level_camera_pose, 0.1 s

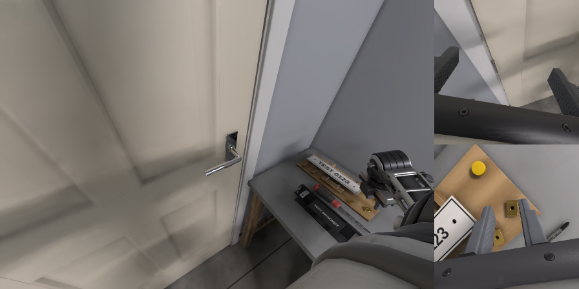R 536 506 284, 40 92 -1, -2 0 -100, 30. L -480 39 -115, -23 54 81, 96 28 8, 110. Base. Head -26 41. Camera 1366, 0 66 75, 100 0 0
R634627321540592499498500400030 L380510221477554581596528508110 B500500500 E500500

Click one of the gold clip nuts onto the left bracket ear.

R633629320534594492480499402030 E501500
